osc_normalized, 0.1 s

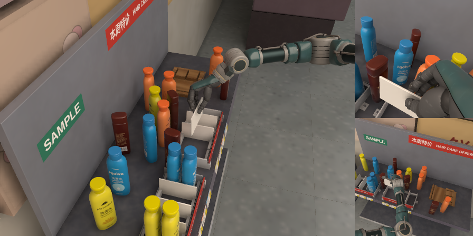R 612 -8 219, -12 40 -91, 92 38 5, 0, tips 16 40 124, 22 55 125, 4 53 125, -12 51 121, -28 52 110. Base. Camera 161 797 975, 42 -63 -65, -83 -56 1

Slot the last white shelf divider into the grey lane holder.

[0.000, 0.000, 0.000, 0.000, 0.000, 0.000, 1.00, 0.000, 0.000, 0.000, 0.000, 0.000, 0.000, 0.000, 0.000, 0.000, 0.000, 0.000, 0.000, 0.000, 0.000, 0.000, -0.055, 0.073, -0.001]
